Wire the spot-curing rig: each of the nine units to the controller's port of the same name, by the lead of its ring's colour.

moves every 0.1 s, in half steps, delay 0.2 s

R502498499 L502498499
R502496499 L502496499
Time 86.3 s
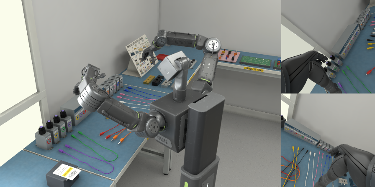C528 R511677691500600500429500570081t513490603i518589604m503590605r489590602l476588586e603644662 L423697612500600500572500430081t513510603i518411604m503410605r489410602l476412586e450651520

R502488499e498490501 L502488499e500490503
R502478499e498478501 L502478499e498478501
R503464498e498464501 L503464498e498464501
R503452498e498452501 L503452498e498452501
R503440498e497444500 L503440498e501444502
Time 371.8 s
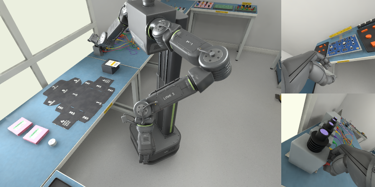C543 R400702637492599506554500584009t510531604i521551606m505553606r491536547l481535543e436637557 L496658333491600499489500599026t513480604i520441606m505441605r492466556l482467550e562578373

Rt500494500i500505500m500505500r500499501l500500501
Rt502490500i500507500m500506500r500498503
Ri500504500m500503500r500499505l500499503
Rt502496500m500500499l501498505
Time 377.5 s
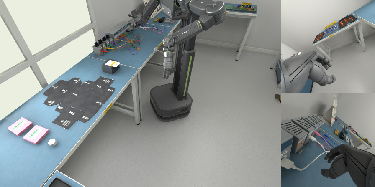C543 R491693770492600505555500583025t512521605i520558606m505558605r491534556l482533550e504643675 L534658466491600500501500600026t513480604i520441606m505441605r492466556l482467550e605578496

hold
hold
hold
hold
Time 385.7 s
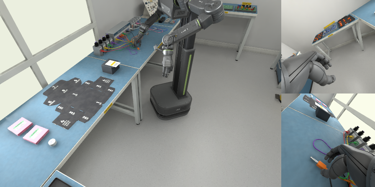C543 R490710664504600492410500457027t512520605i520559606m505559605r491534556l482533550e558638727 L533658470491600500502500600026t513480604i520441606m505441605r492466556l482467550e604579502

hold
Rt500504500i500496500m500497500
Rt500507500i500494500m500495500
Ri499494500
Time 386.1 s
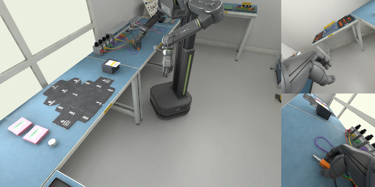C543 R490713663504600492410500457027t512520605i520559606m505559605r491534556l482533550e558639725 L533658470491600500502500600026t513480604i520441606m505441605r492466556l482467550e604579502

Rt500506500i499494500m500495500
Rt500506500i500494500m500495500
Rt500506500i500494500m500495500
Rt500500499i500499499m500495500
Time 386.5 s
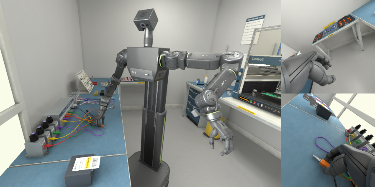C518 R425643483508600496455500411014t512526605i520552606m505554605r491534556l482533550e441569574 L578588358493600495440500580026t513480604i520441606m505441605r492466556l482467550e615508426

Rt501508498i499495498m500498499
Rt502516494i498492497m499495497r500500498l500500498
Rt503524491i498489496m499492495l501500498
Ri498488496m499491496r500500497l501500498
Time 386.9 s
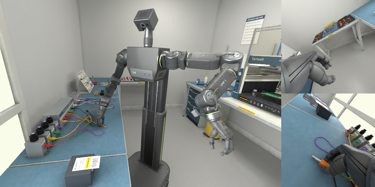C518 R425643483508600496455500411011t512527605i520550606m506551606r491534556l482533550e441569574 L578588358493600495440500580026t513480604i520441606m505441605r492466556l482467550e615508426

Rl501500498
Rm500491496r500500498
Rr500500498l500500498
hold
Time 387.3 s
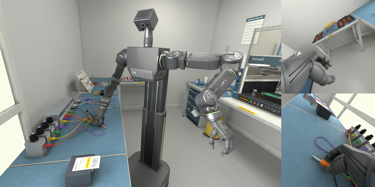C518 R425643483508600496455500411009t512529605i520550606m505551605r492534552l483533547e441569574 L578588358493600495440500580026t513480604i520441606m505441605r492466556l482467550e615508426

Rr500500498l500500498
hold
R500496502r500501498l500501498
R498476504
R496452506500502500500
R491432514500508500500r500501498l500501499
